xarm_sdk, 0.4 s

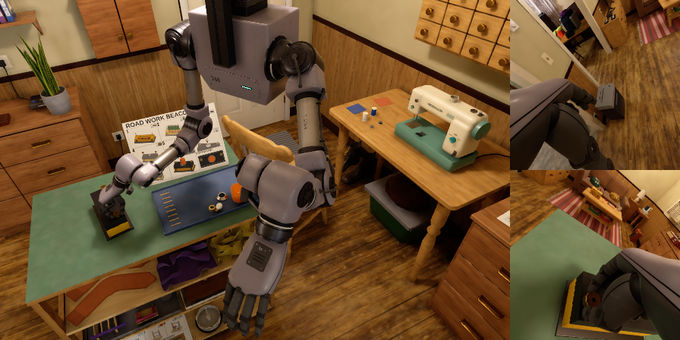R 438 -344 99, 1 1 -100, 76 -65 0, 19, tips 15 29 124, 22 63 126, 5 63 125, -12 43 56, -28 40 51. L 592 425 470, 0 0 -100, -100 0 0, 96, tips 15 12 123, 26 -105 124, 5 -106 125, -16 -106 122, -40 -102 103. Base. Camera 840 642 1050, -61 -46 -65, -57 82 -5
right.set_servo_cartesian([438.1, -343.9, 99.1, -179.8, -0.9, 49.4])
right.set_gripper_position(167)
right.move_thumb(14.8, 29.5, 124.1)
right.move_index(21.9, 63.4, 125.6)
right.move_middle(5.0, 63.2, 125.2)
right.move_ring(-11.8, 43.4, 55.6)
right.move_little(-27.8, 40.3, 50.7)
left.set_servo_cartesian([592.1, 424.9, 470.2, -180.0, 0.0, -90.0])
left.set_gripper_position(850)
left.move_thumb(15.0, 12.0, 123.1)
left.move_index(25.9, -105.4, 124.4)
left.move_middle(5.0, -106.2, 125.3)
left.move_ring(-16.1, -106.3, 121.7)
left.move_little(-39.7, -102.0, 103.2)
base.move(0.0, 0.0, 0.0)

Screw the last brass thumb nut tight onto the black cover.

right.set_servo_cartesian([438.6, -345.6, 99.0, -179.9, 0.1, -0.5])
right.set_gripper_position(32)
right.move_thumb(17.8, 51.8, 116.6)
right.move_index(20.9, 52.4, 122.3)
right.move_middle(5.0, 53.6, 121.1)
right.move_ring(-11.6, 43.5, 55.6)
right.move_little(-27.3, 39.5, 51.4)
left.set_servo_cartesian([592.2, 424.5, 470.0, -180.0, 0.0, -90.0])
base.move(0.0, -0.1, 0.0)
